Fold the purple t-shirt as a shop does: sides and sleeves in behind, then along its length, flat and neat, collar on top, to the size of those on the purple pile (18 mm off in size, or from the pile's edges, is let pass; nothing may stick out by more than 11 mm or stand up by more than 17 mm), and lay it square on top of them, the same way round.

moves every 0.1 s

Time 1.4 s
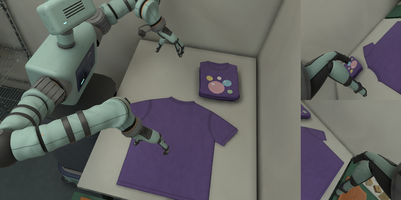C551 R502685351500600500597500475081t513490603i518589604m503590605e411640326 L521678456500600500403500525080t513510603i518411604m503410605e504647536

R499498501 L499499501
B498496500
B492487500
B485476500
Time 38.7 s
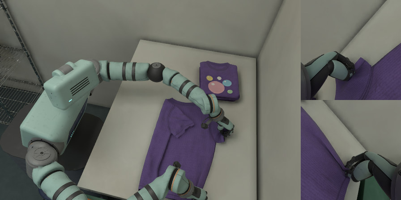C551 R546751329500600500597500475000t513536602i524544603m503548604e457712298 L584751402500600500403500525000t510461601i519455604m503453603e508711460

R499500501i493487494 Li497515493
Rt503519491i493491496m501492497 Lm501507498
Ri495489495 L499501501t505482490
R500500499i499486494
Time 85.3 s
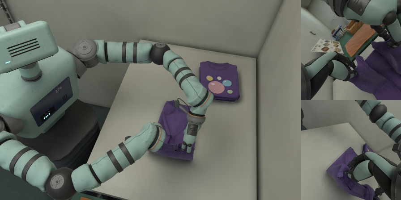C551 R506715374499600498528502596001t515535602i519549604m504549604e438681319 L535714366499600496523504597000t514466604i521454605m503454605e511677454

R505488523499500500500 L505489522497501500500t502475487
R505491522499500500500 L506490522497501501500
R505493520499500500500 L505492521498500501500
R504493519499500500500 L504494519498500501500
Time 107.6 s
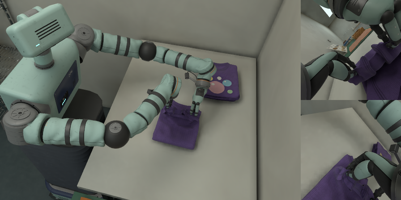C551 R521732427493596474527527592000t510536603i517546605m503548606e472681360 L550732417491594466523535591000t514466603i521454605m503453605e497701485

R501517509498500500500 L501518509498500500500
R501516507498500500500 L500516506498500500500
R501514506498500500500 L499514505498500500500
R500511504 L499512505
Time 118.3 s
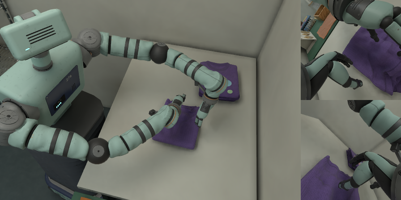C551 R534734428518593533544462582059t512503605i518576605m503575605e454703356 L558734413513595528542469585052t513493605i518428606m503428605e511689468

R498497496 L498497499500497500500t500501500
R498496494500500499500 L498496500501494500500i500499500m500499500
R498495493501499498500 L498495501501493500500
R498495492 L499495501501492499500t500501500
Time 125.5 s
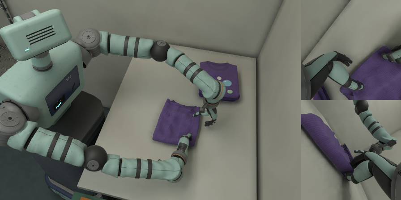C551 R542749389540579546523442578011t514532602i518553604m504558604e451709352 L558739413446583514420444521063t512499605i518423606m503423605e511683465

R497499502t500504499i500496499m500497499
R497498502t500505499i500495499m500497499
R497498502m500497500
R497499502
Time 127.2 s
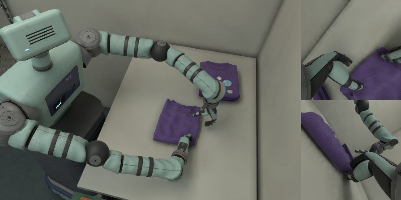C551 R543749389540579546523442578006t514533603i517551605m504553604e453705355 L558739413446583514420444521063t512499605i518423606m503423605e511683465

R496495501500500499500 L498499500
R495493501 L497500500
R495491500499500498500m500497499 L497500500500500501500
R495490500499500497500 L497500500
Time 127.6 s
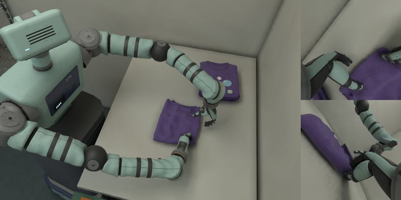C551 R543748390542579546522443579006t514533603i517551604m504553604e451710352 L558740413446583514420444521063t512499605i518423606m503423605e511684465

R495489500499500496500 L497501499501500501500
R495488501500500496500 L497502500501500501500
R495487501500500497500 L497501500500500501500
R495487501499500496500 L496502500500500502500
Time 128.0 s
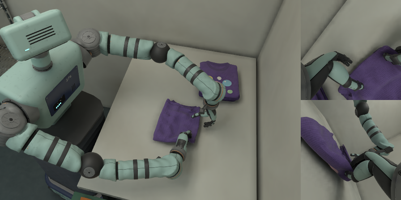C551 R542744390545577545519442579006t514533603i517551604m504553604e448714347 L558741412444582515421442520063t512499605i518423606m503423605e511684464

R495487501499500496500t500508497 L496502500
R495487501500500496500 L496502499501500501500
R495487501500500497500 L497502499501500501500
R495488501499500497500 L497501500500500501500
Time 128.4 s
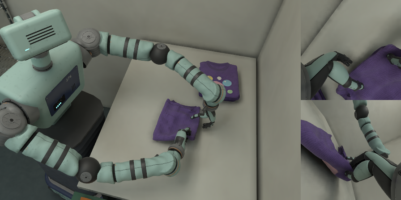C551 R541738390550575544516443580006t514533603i517551604m504553604e445717344 L557743412442580515422440520063t512499605i518423606m503423605e511685462

R495489502499500497500 L497501500500500501500
R494491502500500497500 L497501500500500501500
R495492501500500497500 L497500500500500501500
R496493500 L497500500
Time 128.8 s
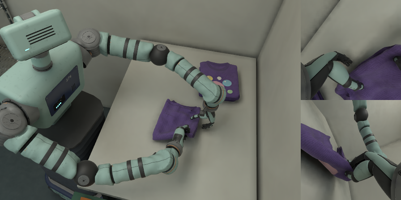C551 R539735391553573543514443581006t514533603i517551604m504553604e443718342 L556744412441579515423439520063t512499605i518423606m503423605e510686462

R497495500
hold
hold
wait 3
R498497500 L497497500499500501500t500502500i500498500m500498500
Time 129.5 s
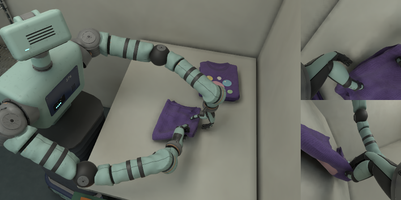C551 R539734391553573543514443581006t514533603i517551604m504553604e443718341 L556744412441579515424439520063t512499605i518423606m503423605e510686462

R497495500 L496497499498500502500t500504500i500496500m500496500
R497493500 L496497499496500503500
R497492500 L495497498495500503500t500503500i500497500m500497500
R496491501 L495496498494500503500t500502500i500498500m500497500
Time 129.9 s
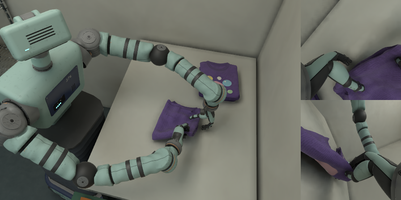C551 R538732391553573543514443581006t514533603i517551604m504553604e443718340 L555744411437577511426437523071t512503605i518419606m503419605e510687463

R496491501 L495496498494500504500t500504500i500497500m500496500
R496491500 L494496498494500505500i500497500
R496491500 L494496498494500504500t501503500i500497500m501497500
R496492500 L495497498494500504500
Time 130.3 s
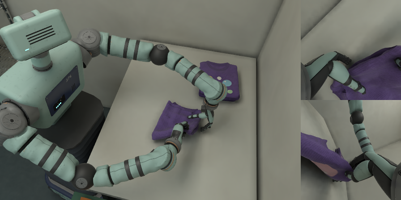C551 R538729392553573543514443581006t514533603i517551604m504553604e442718339 L553743410433574504430435529079t512507604i518414605m503415605e510688465

R497492501 L495497498494500504500t500502500i500498500m500497500
R497493500 L496497498495500503500m500498500
R497494500 L496497499497500502500
hold
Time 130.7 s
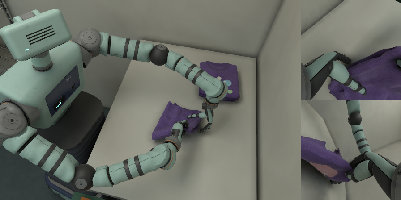C551 R537727392553573543514443581006t514533603i517551604m504553604e442717338 L552742409429571499433434534080t512508604i518413605m504412605e510689465

L498498500499500500500
hold
hold
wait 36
L497498498
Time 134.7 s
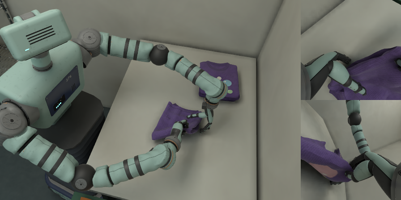C551 R537727392553573543514443581006t514533603i517551604m504553604e442717338 L552742409429571498433434535080t512509604i518413605m504412605e510689465

L496498496499501501500
L495498495497501501500
L495497494497500501500
L495497495497500502500
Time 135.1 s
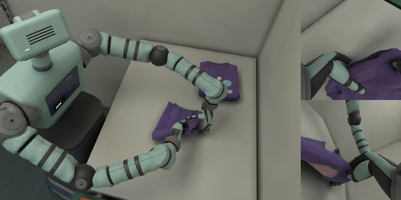C551 R537727392553573543514443581006t514533603i517551604m504553604e442717338 L551742407428569497435434537080t512509604i518413605m504412605e510690465

L494498497497501502500
L491498499498502501500
L489498501498502501500
L487498502499502501500
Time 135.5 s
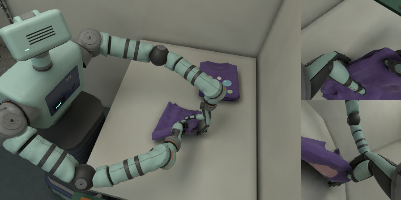C551 R537727392553573543514443581006t514533603i517551604m504553604e442717338 L548742406426568496437434541080t512509604i518413605m504412605e510691467

L486498502499502501500
L486498503500502501500
L487498504500502501500
L488498504
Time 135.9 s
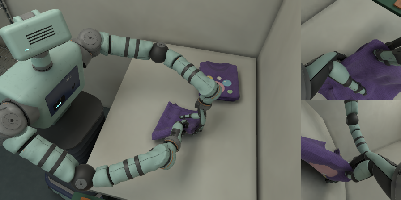C551 R537727392553573543514443581006t514533603i517551604m504553604e442717338 L543742407425567498439433543080t512509604i518413605m504412605e510691473

L489498504
L491498504500501500500
L492497503
hold
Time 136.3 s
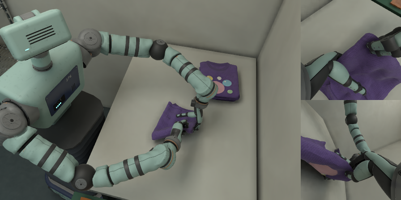C551 R537727392553573543514443581006t514533603i517551604m504553604e442717338 L540741409425567499440434544080t512509604i518413605m504412605e510692477

hold
hold
hold
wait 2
L498497501
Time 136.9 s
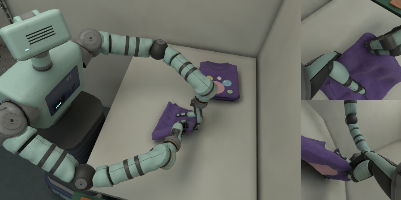C551 R537727392553573543514443581006t514533603i517551604m504553604e442717338 L539741409425566499440433544080t512509604i518413605m504412605e510692477

L499495502501500499500i500501500m500501500
L499493502502500499500
L499492502502500499500t500499501
R498499499 L499492503503501499500m500501500
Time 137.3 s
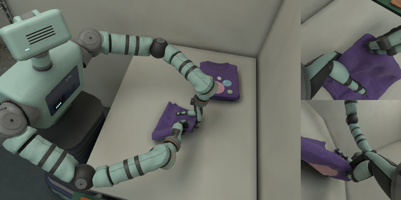C551 R537727392553573543514443581006t514533603i517551604m504553604e442717338 L540739410426567500439433543080t512509604i518414605m504413605e510690478

L499492504i500501501m500502500
R499499500 L499490504503500499500
L499489504503500499500t500498501i500503501m500502500
L499490503504501499500t500497501i500503501m500501500
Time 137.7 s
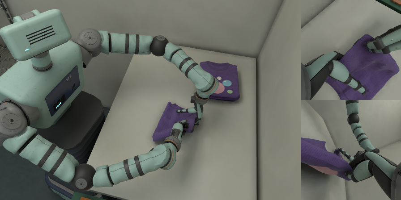C551 R537727392553573543514443581006t514533603i517551604m504553604e442717338 L540735412427568504439432540078t512506604i518416606m504415605e510687478

R498499499 L499490503505501499500t500490502i500508501m500503500
L499489502505501498500t500498500i500502500
R499499499 L499489503505501498500t500494501i500502500m500503500
L499489503505501498500t500503499i500497499
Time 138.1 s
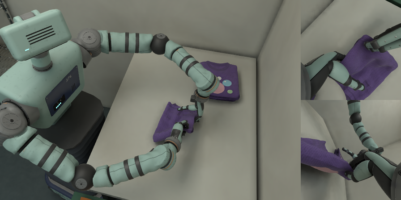C551 R537728392553573543514443581006t514533603i517551604m504553604e442717338 L540732414429569510438431536069t513500606i518419606m504418605e511684477

L499490503505500498500t500501500i500499500
R499499500 L499491503505500498500t500492501i500506501m500504500
L498490502505501498500t500499499i500503499m500505500
L498491503505501498500
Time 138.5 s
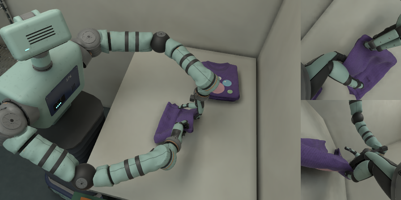C551 R537728392553573543514443581006t514533603i517551604m504553604e442717339 L540728415431570516436430531063t513498606i518423606m504422605e511680476

R498499499 L498491503505501498500t500503499i500500499m500504500
L498492502504501499500t500498499i500502500
L498493502504500499500t500495501i500504501
R499499500 L498494502504500498500t500500499i500502500m500502500
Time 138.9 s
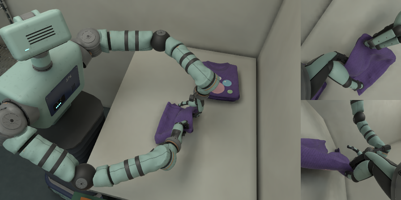C551 R537728392553573543514443581006t514533603i517551604m504553604e442717339 L540726416432570520435429527060t513497605i518424606m504424605e511677475

L497494502504501498500t500499500m500501500
L497494501503501499500t500492500i500504500m500503500
L498495500502500499500t500499500i500501500m500502500
L498497500t500494500i500504500m500503500
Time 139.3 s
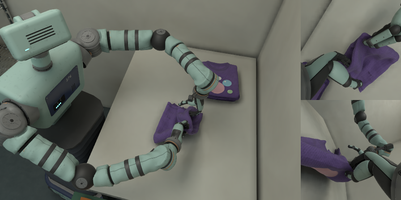C551 R538728392553573543514443581006t514533603i517551604m504553604e443717339 L540724417434571524433429524054t513493605i518427606m504427605e511675474

Lt500502500i500500499m499500500
Li500499500m500499500
Lm500499500
Li500499500
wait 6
L499500500t500499500i500503500m500502500
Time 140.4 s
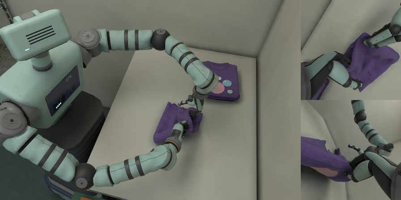C551 R538728392553573543514443581006t514533603i517551604m504553604e443717339 L540724417434571524433429524055t513495605i518426605m503426605e511675474

L498502500m500501500
L498503500t500494500i500505501m500503500
L498503500t500497500i500505500m500505500
L498502500500501501500t500497500
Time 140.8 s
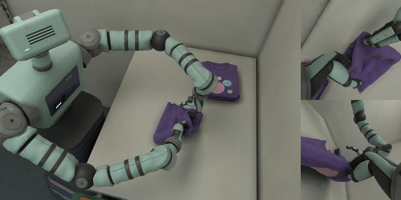C551 R538728392553573543514443581006t514533603i517551604m504553604e443717339 L540726417434571524434429524047t513491605i518432605m504431605e511676475

L498502500t500497500i500504500m500505500
L499502500500500500500i500503500m500504500
L498502499t500497500i500505500m500505500
L498502499t500496500
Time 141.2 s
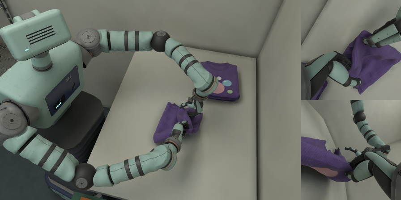C551 R538728392553573543514443581006t514533603i517551604m504553604e443717339 L540728417433570525434429525039t513488605i518436605m504436605e511677474

L498502499i500505500m500505500
L498502499t500495500
L498502499t500495500i500505500m500505500
L498501500t500494500m500504500
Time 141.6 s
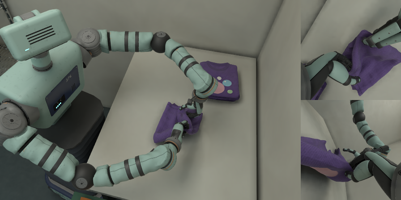C551 R538728392553573543514443581006t514533603i517551604m504553604e443717339 L540730417433570525434429525029t513483605i518442605m504441605e511678474

L498501500t500494500i500505500m500505500
L499501500t500494500m500504500
L500501499t500495499m500502500
L500500499i500502500m500502500
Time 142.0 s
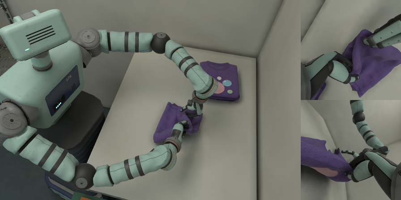C551 R538728392553573543514443581006t514533603i517551604m504553604e443717339 L540731416433570525434429525018t513476605i518445605m504445605e511679473

L500500499t500494500i500505500m500505500
L501500499t500496500i500505500m500505500
L501500499t500496500i500506500m500506500
L501500499t500495500i500506500m500506500
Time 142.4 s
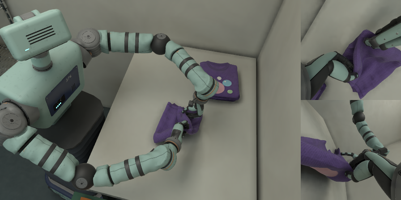C551 R538728392553573543514443581006t514533603i517551604m504553604e443717339 L541732416433570525434429525007t513471605i518451606m504451606e511680472

L501500499i500506500m500506500
Lt500495500i500506500m500506500
Lt500495500i500507499m500506500
L499498500t500494499i500507498m500507499
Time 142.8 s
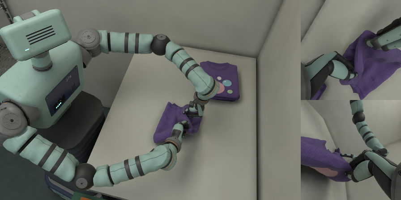C551 R538728392553573543514443581006t514533603i517551604m504553604e443717339 L542732416433570525434429525000t513470606i518456606m504457607e511680472

Lt500494499i499505498m500504498
Lt500490497i499506498m500505497
Lt500486496i499508497m500506497
Lt501483494i499510496m501507497
hold
